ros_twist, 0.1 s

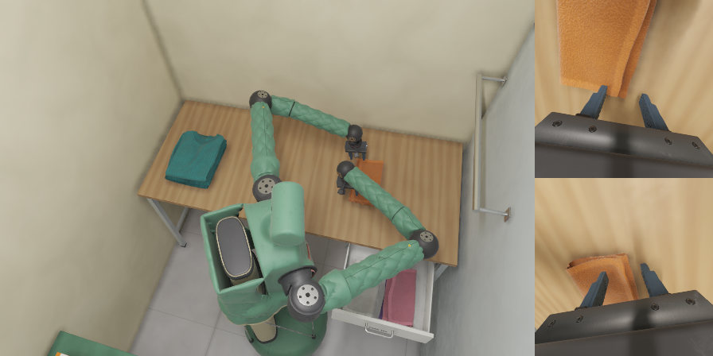R 503 316 877, 15 -10 -98, -83 52 -18, 57. L 625 511 875, 16 -10 -98, -83 52 -19, 57. Base. Camera -29 -617 2698, 7 54 -84, 96 -27 -10

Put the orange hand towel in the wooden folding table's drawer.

right_twist: {linear: {x: 0.050, y: -0.037, z: 0.027}, angular: {x: 0.11, y: 0.13, z: 0.00}}
right_gripper: {position: 0.062}
left_twist: {linear: {x: 0.054, y: -0.034, z: 0.027}, angular: {x: 0.08, y: 0.17, z: 0.01}}
left_gripper: {position: 0.062}
cmd_vel: {linear: {x: 0.000, y: 0.000}, angular: {z: 0.00}}
